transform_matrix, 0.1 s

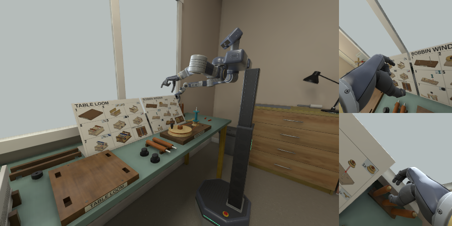R 700 -162 235, 0 0 -100, 98 19 0, 38, tips 15 21 124, 23 73 125, 6 73 125, -10 40 66, -21 39 60. L 461 340 412, 39 13 -91, -76 -51 -40, 57, tips 15 2 124, 15 -96 125, 6 -44 74, -10 -40 66, -22 -39 60. Base. Camera -215 1183 438, 60 -77 -21, -79 -61 0
right matrix: -0.193 0.981 0.000 0.700 0.981 0.193 -0.001 -0.162 -0.001 0.000 -1.000 0.235; gripper: 0.038; thumb: 0.015 0.021 0.124; index: 0.023 0.073 0.125; middle: 0.006 0.073 0.125; ring: -0.010 0.040 0.066; little: -0.021 0.039 0.060
left matrix: 0.516 -0.763 0.389 0.461 -0.851 -0.508 0.132 0.340 0.097 -0.399 -0.912 0.412; gripper: 0.057; thumb: 0.015 0.002 0.124; index: 0.015 -0.096 0.125; middle: 0.006 -0.044 0.074; ring: -0.010 -0.040 0.066; little: -0.022 -0.039 0.060
base: 0.000 0.000 0.000

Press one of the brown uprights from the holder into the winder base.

right matrix: -0.185 0.983 -0.001 0.705 0.983 0.185 -0.001 -0.159 -0.001 -0.001 -1.000 0.224; index: 0.023 0.074 0.125; middle: 0.006 0.074 0.125
left matrix: 0.516 -0.763 0.389 0.461 -0.851 -0.508 0.132 0.340 0.096 -0.399 -0.912 0.412; thumb: 0.015 0.002 0.125
